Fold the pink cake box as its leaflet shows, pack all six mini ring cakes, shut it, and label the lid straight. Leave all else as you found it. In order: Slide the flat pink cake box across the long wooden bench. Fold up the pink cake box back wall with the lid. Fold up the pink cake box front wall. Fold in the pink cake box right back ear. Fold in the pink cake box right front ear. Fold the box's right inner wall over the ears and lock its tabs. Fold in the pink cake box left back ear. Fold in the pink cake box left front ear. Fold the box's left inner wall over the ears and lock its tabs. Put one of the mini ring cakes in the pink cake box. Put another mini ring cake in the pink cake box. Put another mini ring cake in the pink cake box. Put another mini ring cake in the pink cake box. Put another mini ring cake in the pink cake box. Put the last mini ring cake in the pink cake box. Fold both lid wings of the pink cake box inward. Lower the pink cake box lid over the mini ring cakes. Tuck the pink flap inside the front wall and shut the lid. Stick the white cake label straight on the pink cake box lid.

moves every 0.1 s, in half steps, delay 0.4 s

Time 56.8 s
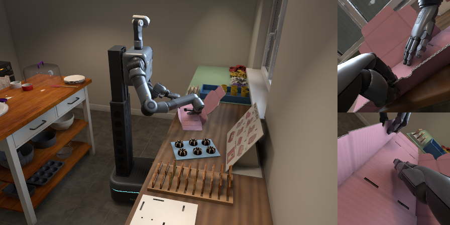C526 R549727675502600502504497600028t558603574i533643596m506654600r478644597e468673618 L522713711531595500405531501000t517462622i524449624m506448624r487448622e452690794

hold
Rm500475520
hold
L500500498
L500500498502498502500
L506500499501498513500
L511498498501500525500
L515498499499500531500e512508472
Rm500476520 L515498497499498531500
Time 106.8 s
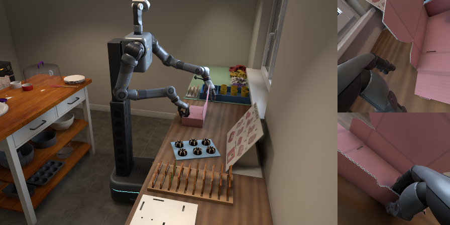C526 R529713672503600499597497475008t517532624i524557625m506557625r487540567e417662656 L586702737500600500451500587096t517513622i529398625m506393624r487460567e501643806

Rt505536483i499485491m500487490
Rt505535481i499483490m500485489r500500497
Rt505534482i499482490m500484490r500500497
Rr500500497
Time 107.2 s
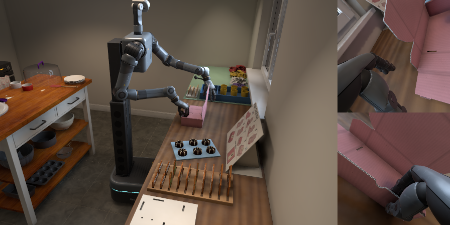C526 R529713672503600499597497475000t517535623i524552624m506552624r487540566e417662656 L586702737500600500451500587096t517513622i529398625m506393624r487460567e501643806

Rm500483490r500500497
Rr500500497
hold
Rr500501497
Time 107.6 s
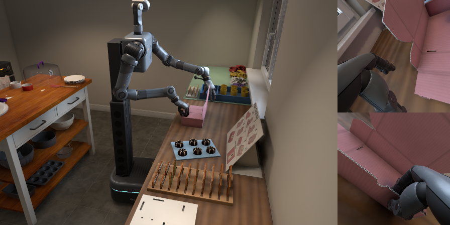C526 R529713672503600499597496475000t517539622i524552623m506552623r487540562e417662656 L586702737500600500451500587096t517513622i529398625m506393624r487460567e501643806

hold
L500506498
R500502500 L511540486500498500500
R500506500r500502499 L519570469
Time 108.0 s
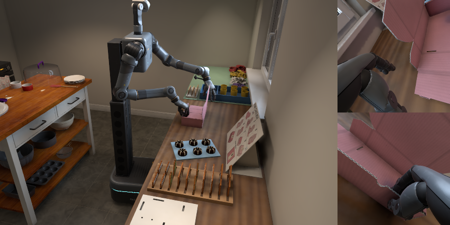C526 R529713672503600499597496475000t517539622i524552623m506552623r487541559e417662656 L586702737500600500450500587096t517513622i529398625m506393624r487460567e501643806

R502508500 L497558448
R502508498 L467528437
R498510500 L436510455
R498514500 L420504483
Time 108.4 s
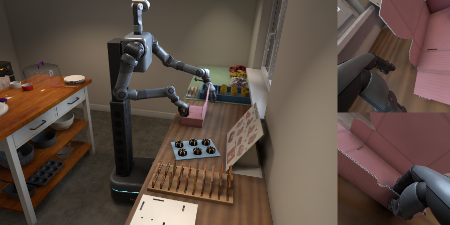C526 R529713672504600499597496475000t517539622i524552623m506552623r487542557e417662656 L587710734500600500450500586096t517513622i529398625m506393624r487460567e503645800

L417502486
L424502473
L435502451i501494498
L447502435
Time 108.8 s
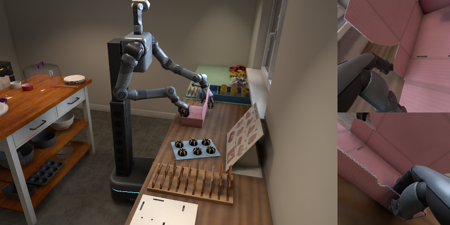C526 R530713672504600499597496475000t517539622i524552623m506552623r486543556e417662656 L575714725501600500450500586096t517513622i529398625m506393624r487460567e496650800

L463502426i501493497
L480500422
L503500431i500499499
L516500446i500499500m500498500
